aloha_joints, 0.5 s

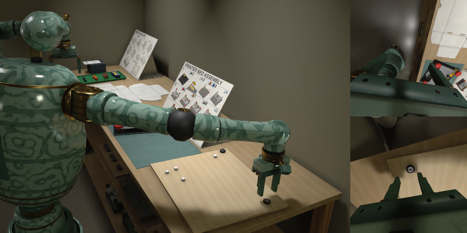R joints 91 85 -94 40 -108 96 -131, 323 -774 49, 1 1 -100, -83 56 0, 46. L joints 143 55 -118 108 149 -109 135, 462 283 240, 0 1 -100, 78 -62 0, 110. Torso joints 258. Base. Camera -617 -993 720, 78 48 -41, 52 -85 1
[2.489, 0.952, -2.064, 1.892, 2.596, -1.904, 2.351, 1.00, 1.581, 1.486, -1.633, 0.704, -1.892, 1.679, -2.289, 0.41, 0.258, 0.000, 0.000, 0.000]

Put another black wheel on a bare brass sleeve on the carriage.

[2.490, 0.951, -2.064, 1.893, 2.597, -1.904, 2.352, 1.00, 1.580, 1.485, -1.633, 0.701, -1.890, 1.679, -2.291, 0.41, 0.258, -0.006, -0.010, 0.000]
